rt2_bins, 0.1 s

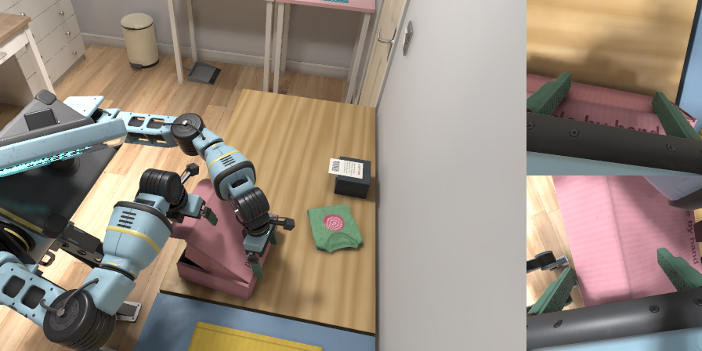R 484 14 962, 17 36 -92, 98 -14 12, 110. L 689 7 847, 23 -5 -97, -15 -99 1, 110. Base. Camera 769 -618 1813, -11 69 -71, 98 20 4

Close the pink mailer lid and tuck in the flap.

0 128 128 130 128 129 128 1 128 128 128 128 128 128 1 128 128 128
